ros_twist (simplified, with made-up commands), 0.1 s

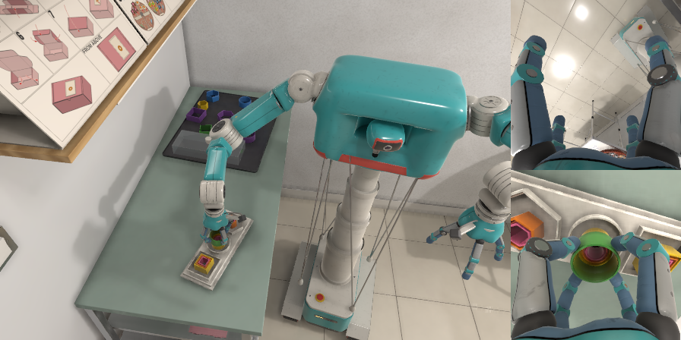R 433 -442 929, 1 1 -100, 80 -60 0, 50, tips 0 -32 122, 31 0 123, 0 31 123, -32 0 123. L 474 212 1223, 0 0 -100, 0 -100 0, 126, tips 0 73 123, 73 0 123, 0 -73 123, -73 0 123. Base. Camera 1078 -105 1929, -69 -22 -69, -31 95 1

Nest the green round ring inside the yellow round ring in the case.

right_twist: {linear: {x: 0.001, y: 0.000, z: -0.077}, angular: {x: 0.00, y: 0.00, z: 0.00}}
right_gripper: {position: 0.035}
right_thumb: {thumb_x: 0.000, thumb_y: 0.000, thumb_z: 0.000}
right_index: {index_x: 0.000, index_y: 0.000, index_z: 0.000}
right_middle: {middle_x: 0.000, middle_y: 0.000, middle_z: 0.000}
right_ring: {ring_x: 0.000, ring_y: 0.000, ring_z: 0.000}
left_twist: {linear: {x: 0.000, y: 0.000, z: 0.000}, angular: {x: 0.00, y: 0.00, z: 0.00}}
left_gripper: {position: 0.126}
left_thumb: {thumb_x: 0.000, thumb_y: 0.000, thumb_z: 0.000}
left_index: {index_x: 0.000, index_y: 0.000, index_z: 0.000}
left_middle: {middle_x: 0.000, middle_y: 0.000, middle_z: 0.000}
left_ring: {ring_x: 0.000, ring_y: 0.000, ring_z: 0.000}
cmd_vel: {linear: {x: 0.000, y: 0.000}, angular: {z: 0.00}}
